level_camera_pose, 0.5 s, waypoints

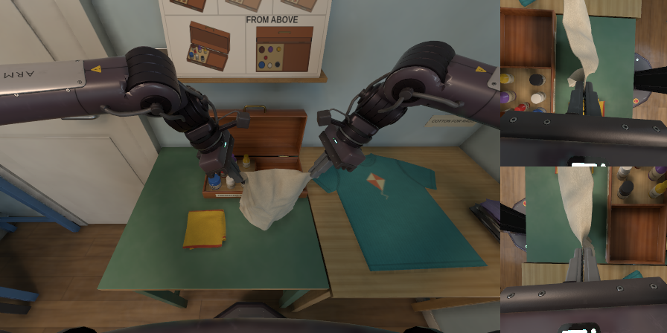R 172 382 321, -39 92 -3, -10 0 100, 2. L -31 376 301, 42 91 -3, -5 -1 -100, 2. Base. Head 0 48. Camera 1431, 0 75 67, 100 0 0
R543596330461592497490500600002 L492594325542591497495499400002 B500500500 E500500

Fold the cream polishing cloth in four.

R545583332456590500500500600000 L493582332541591500500500400000 B500501500
